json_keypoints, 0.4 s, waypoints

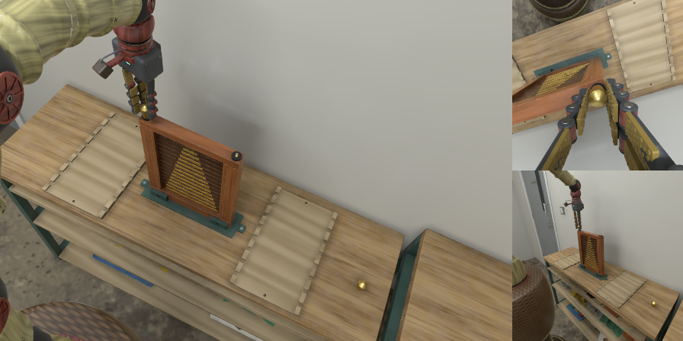R 579 144 368, 0 0 -100, 26 97 0, 24. Base. Camera 72 -278 1103, 54 15 -83, 42 -90 12
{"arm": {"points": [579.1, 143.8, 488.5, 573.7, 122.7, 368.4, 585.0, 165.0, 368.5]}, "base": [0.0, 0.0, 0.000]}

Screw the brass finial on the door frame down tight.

{"arm": {"points": [579.6, 144.1, 488.7, 567.6, 130.7, 368.7, 590.3, 157.4, 368.6]}, "base": [0.0, -0.1, 0.000]}
